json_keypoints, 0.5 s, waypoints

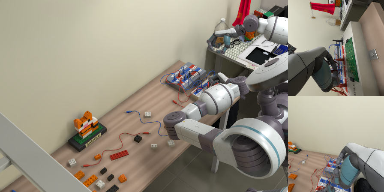R 635 -402 272, 0 57 -82, 100 1 0, 7, tips 24 39 134, 26 77 135, 9 54 93. L 606 -320 76, 68 41 -61, -60 79 -13, 0, tips 24 -44 134, 28 -68 136, 9 -56 78. Camera -244 1157 1560, 50 -54 -68, -74 -67 -1
{"right": {"points": [635.3, -470.6, 370.5, 621.6, -402.1, 272.0, 648.3, -401.8, 272.1], "thumb": [23.8, 38.7, 133.7], "index": [26.3, 77.4, 135.2], "middle": [8.6, 54.3, 92.7]}, "left": {"points": [524.7, -370.0, 149.7, 599.7, -312.5, 75.1, 611.7, -328.3, 77.6], "thumb": [24.4, -43.6, 133.7], "index": [27.9, -68.4, 136.1], "middle": [9.0, -55.8, 78.2]}}

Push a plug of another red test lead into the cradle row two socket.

{"right": {"points": [635.2, -470.9, 370.2, 621.4, -402.4, 271.8, 648.4, -402.1, 271.9], "thumb": [23.7, 38.5, 133.7], "index": [26.1, 77.2, 135.2], "middle": [8.6, 54.4, 92.9]}, "left": {"points": [524.3, -369.0, 139.0, 599.8, -311.9, 64.5, 611.8, -327.9, 67.2], "thumb": [25.2, -52.1, 129.7], "index": [29.4, -60.0, 131.2], "middle": [9.0, -55.9, 78.5]}}
